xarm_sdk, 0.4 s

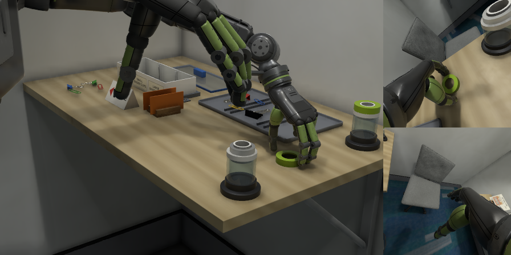R 398 -290 316, 0 0 -100, 100 0 0, 96, tips 15 -12 123, 21 106 124, 4 106 125, -13 107 122, -28 104 102. L 609 211 21, -1 0 -100, -64 77 0, 68, tips 15 -5 125, 23 -89 126, 7 -89 125, -10 -40 66, -21 -39 59. Base. Camera 416 -818 481, -1 93 -37, 100 1 0
right.set_servo_cartesian([397.8, -290.5, 316.0, 180.0, 0.0, 89.9])
right.set_gripper_position(850)
right.move_thumb(14.9, -12.0, 123.1)
right.move_index(21.1, 105.6, 124.2)
right.move_middle(3.9, 106.3, 125.3)
right.move_ring(-12.5, 106.7, 121.6)
right.move_little(-28.1, 104.4, 102.2)
left.set_servo_cartesian([609.1, 210.7, 21.5, 179.7, -0.2, -140.3])
left.set_gripper_position(606)
left.move_thumb(15.0, -5.1, 124.7)
left.move_index(23.4, -88.5, 125.6)
left.move_middle(6.5, -88.5, 125.5)
left.move_ring(-9.7, -40.2, 65.9)
left.move_little(-21.1, -39.3, 59.3)
base.move(0.0, 0.0, 0.0)

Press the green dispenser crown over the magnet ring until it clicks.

right.set_servo_cartesian([397.6, -290.4, 316.1, 179.9, 0.0, 90.0])
left.set_servo_cartesian([608.9, 211.2, 13.0, 179.8, -0.1, -140.3])
left.set_gripper_position(353)
left.move_thumb(15.6, -27.8, 121.7)
left.move_index(22.9, -74.7, 124.7)
left.move_middle(6.0, -74.0, 123.4)
left.move_ring(-9.7, -40.2, 63.9)
left.move_little(-21.1, -39.3, 57.8)
